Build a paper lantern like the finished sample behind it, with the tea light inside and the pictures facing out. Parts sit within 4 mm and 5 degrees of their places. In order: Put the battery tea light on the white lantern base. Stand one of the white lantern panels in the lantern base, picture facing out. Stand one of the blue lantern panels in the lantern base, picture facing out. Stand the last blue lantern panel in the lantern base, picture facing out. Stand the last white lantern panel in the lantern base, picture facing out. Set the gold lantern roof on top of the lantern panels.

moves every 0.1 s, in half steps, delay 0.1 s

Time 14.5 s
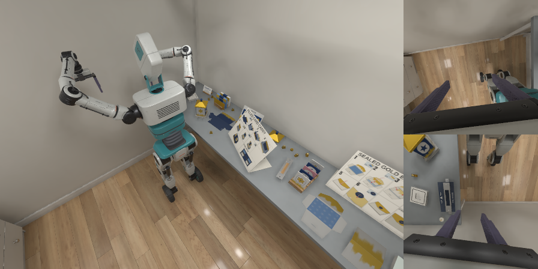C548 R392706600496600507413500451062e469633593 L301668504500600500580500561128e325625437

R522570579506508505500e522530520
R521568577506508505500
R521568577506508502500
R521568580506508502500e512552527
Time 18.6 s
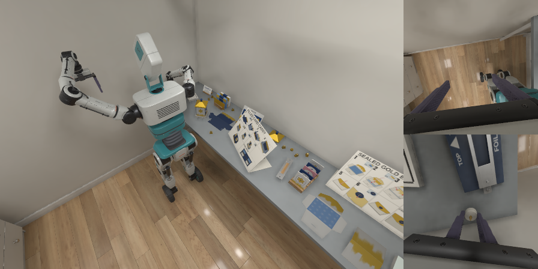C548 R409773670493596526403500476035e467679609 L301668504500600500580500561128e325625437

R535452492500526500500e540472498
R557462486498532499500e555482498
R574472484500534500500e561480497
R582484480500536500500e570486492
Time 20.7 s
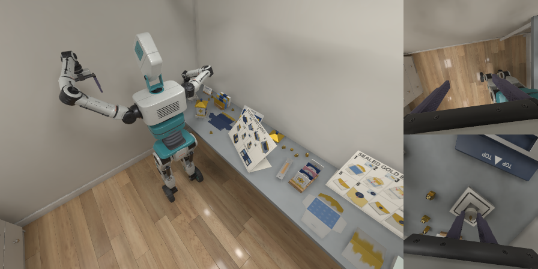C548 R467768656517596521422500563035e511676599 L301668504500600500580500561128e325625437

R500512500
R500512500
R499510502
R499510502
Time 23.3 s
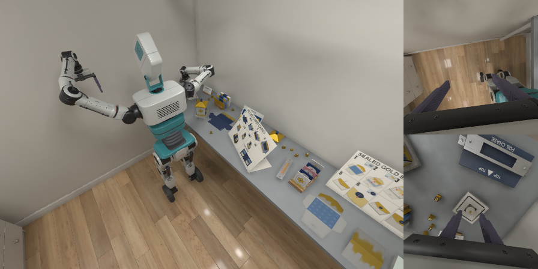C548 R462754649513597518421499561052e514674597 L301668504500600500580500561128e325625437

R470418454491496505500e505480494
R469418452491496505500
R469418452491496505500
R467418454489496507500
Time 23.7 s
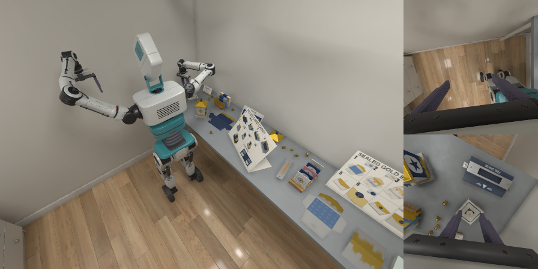C548 R455735639508599512419499559052e516670595 L301669504500600500580500561128e325625437

R466418453489496507500
R469418452491496505500
R470420454491496505500
R471426456491496505500
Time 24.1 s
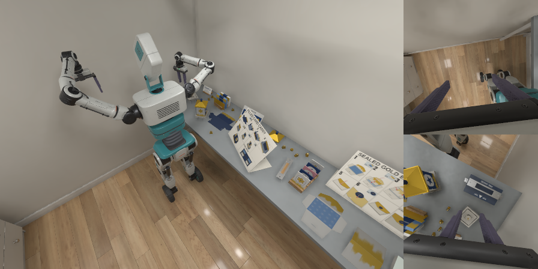C548 R448717629503600506417499556052e514666595 L301668504500600500580500561128e325625437

R477440464492498504500
R483458474493498502500e489478501
R490478487e492484501
Re497494500
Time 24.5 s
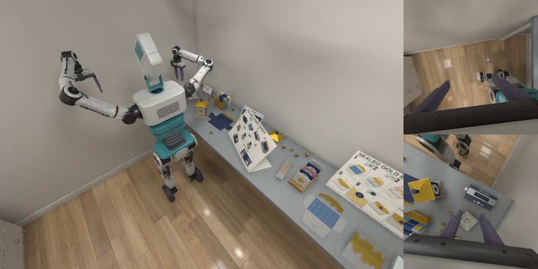C548 R444705622500600501416500555052e511661596 L301668504500600500580500561128e325625437

hold
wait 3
B499500500
B495500500
B489500500
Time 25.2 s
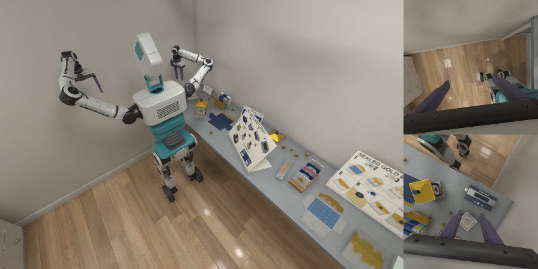C548 R444705622500600500416500555052e511660596 L301669504500600500580500561128e325625437

B484500500
B478500500
B473500500
B468500500
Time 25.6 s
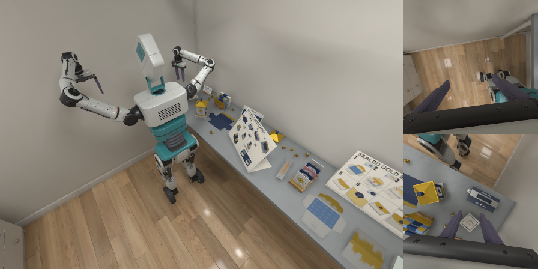C548 R447705616500600500416500555052e515660590 L305669499500600500580500561128e329625432

B463500500
B458500500
B454500500
B450500501
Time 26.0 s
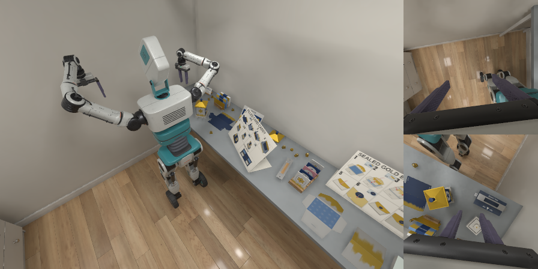C548 R457705604500600500416500555052e524660578 L315669486500600500580500561128e339625419

B446500501
B442500500
B439500500
B436500500
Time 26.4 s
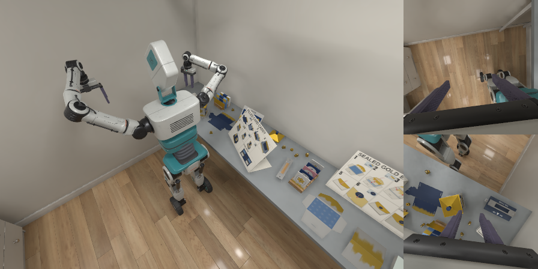C548 R471705585500600500416500555052e538660559 L329669467500600500579500561128e353625400

B433500500
B431500500
B430500501
B428500501
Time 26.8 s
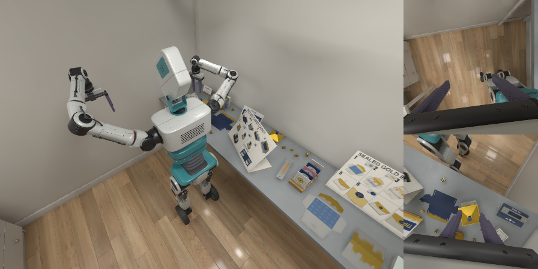C548 R489705562500600500416500555052e556660536 L347669444500600500579500561128e371625377

B427500500
B426500500
B426500500
B426500500
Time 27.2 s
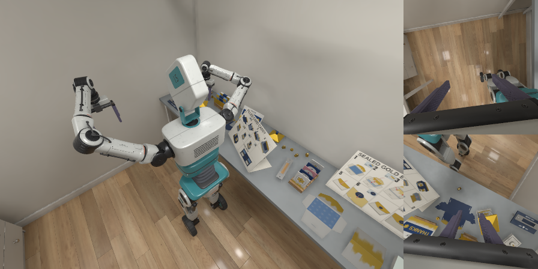C548 R508705537500600500416500555052e575660511 L366668418500600500579500561128e390625352

B427500501
B428500501
B430500500
B432500500
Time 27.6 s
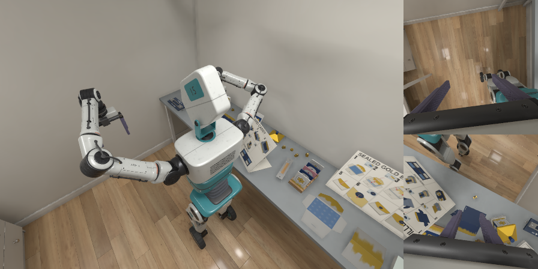C548 R528705511500600500416500554052e595660486 L386668393500600500579500561128e410625326

B434500500
B436500500
B439500500
B443500501
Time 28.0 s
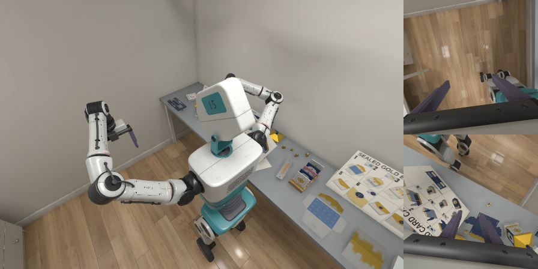C548 R546705488500600500416500554052e613660463 L404668370500600500579500561128e428625303

B446500501
B450500500
B455500500
B460500500
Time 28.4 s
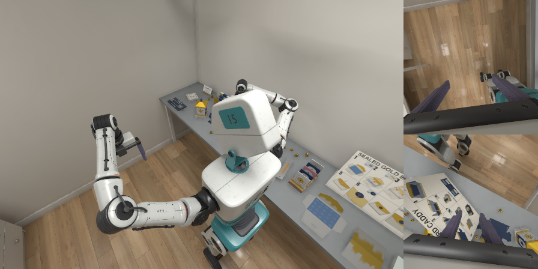C548 R560705469500600500416500554052e627660444 L418668350500600500579500561128e443625284

B464500500
B468500500
B474500500
B479500500
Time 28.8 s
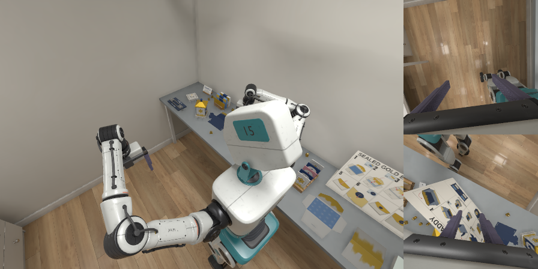C548 R570705456500600500416500554052e637660431 L428668337500600500579500561128e453625271

B485500500
B490500500
hold
B499500498
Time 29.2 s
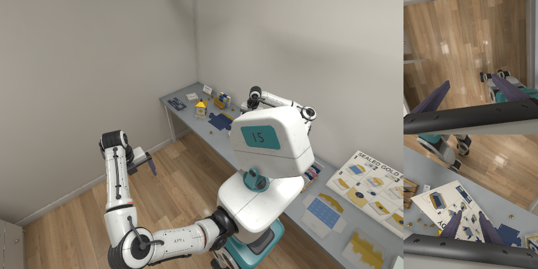C548 R574705451500600500416500554052e642660425 L433668332500600500579500561128e457625265

B500500492
B500500484
B500500476
R503500500 L502500501 B500500468
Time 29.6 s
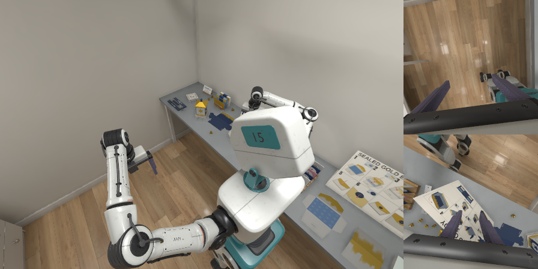C548 R578705450500600500417500556052e644660423 L433669335500600500581500559128e456625268

L500500503 B500500461
B500500455
B500500450
B500500444
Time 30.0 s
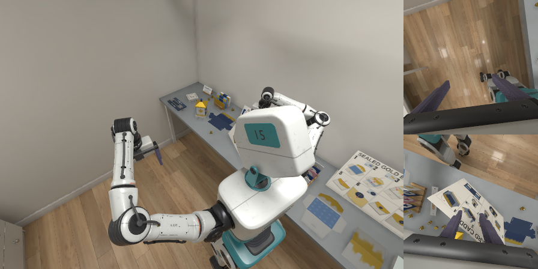C548 R593705448500600500424500565052e656660413 L436668350500600500587500550128e452625280

B500500438
R502500501 L502500501 B500500433
B500500429
B500500426
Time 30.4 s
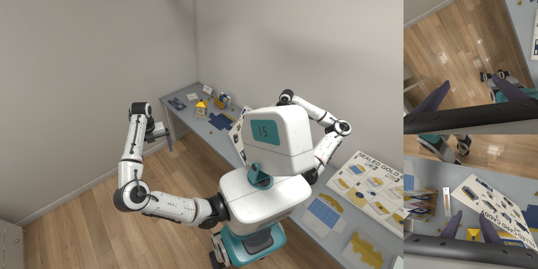C548 R618705440500600500438500578052e673660394 L445669373500600500594500533128e447625302

R501500498 L499500502 B500500423
B500500420
B500500418
B500499417
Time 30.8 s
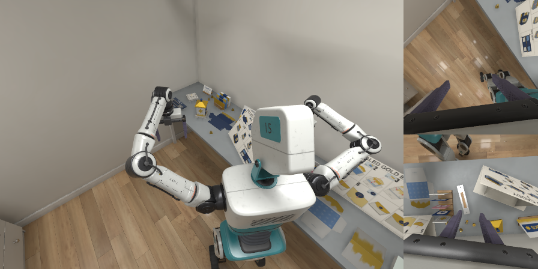C548 R646705424500600500458500591052e689660366 L462669399500600500600500510128e448625329

B500499417
B500500417
B500501418
B500500419
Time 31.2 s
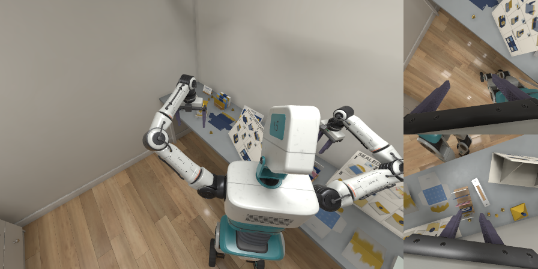C548 R671705399500600500482500598052e698660333 L487668422500600500599500484128e456625358

R500500500 B500500421
B500500424
B500500428
B500500433
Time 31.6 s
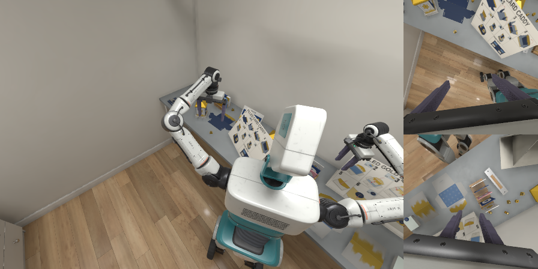C548 R688705371500600500506500600052e699660300 L515668437500600500592500461128e469625383

B500500437
L499500498 B500500442
B500500448
R498500501 B500500454
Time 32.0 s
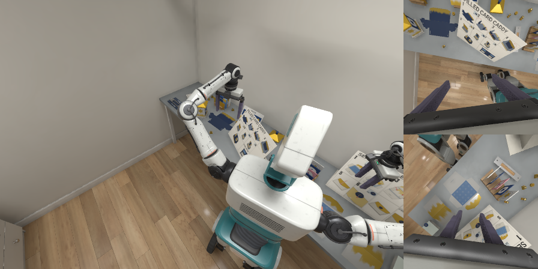C548 R697705346500600500525500597052e694660274 L540669444500600500583500444128e484625399

L498500501 B500500460
R500500503 B500500467
B500500474
B500500481
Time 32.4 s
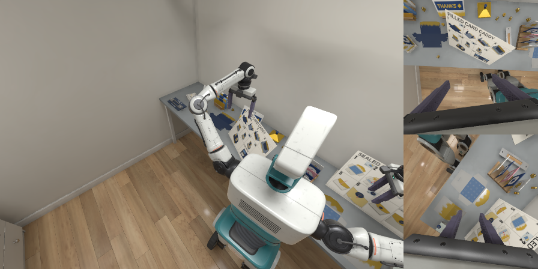C548 R700705329500600500537500593052e688660258 L556668446500600500575500434128e496625409

L497500500 B500500489
hold
R499500501
hold
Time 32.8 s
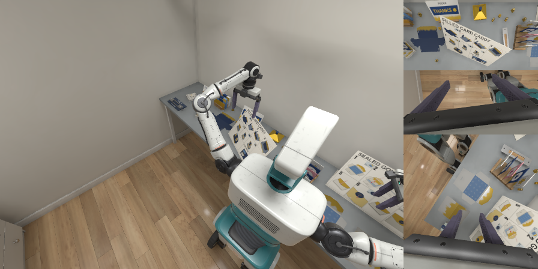C548 R700705324500600500541500591052e686660254 L561668446500600500573500431128e499625411

hold
hold
B500500498
B500500488
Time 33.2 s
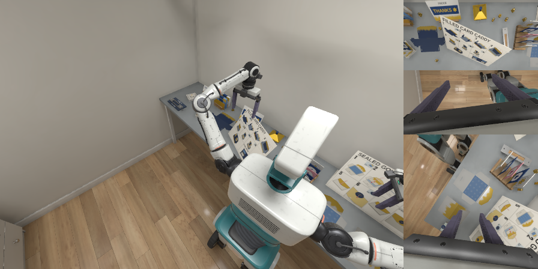C548 R700705324500600500540500591052e686660254 L561668446500600500573500431128e499625411

B500500473
B500500463
B500500465
B500500479
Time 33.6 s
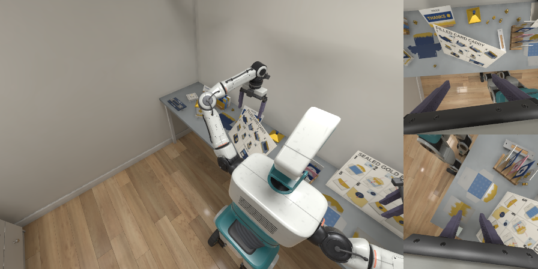C548 R701705313500600500548500588052e681660246 L572668445500600500567500426128e506625415

hold
hold
hold
hold
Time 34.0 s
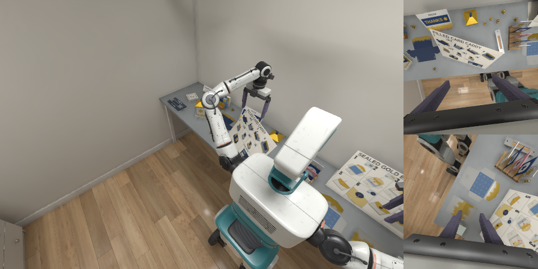C548 R701705310500600500550500587052e679660241 L575668445500600500565500424128e510625417

hold
hold
L496498502
L493496502503498500500
L489492504504498498500
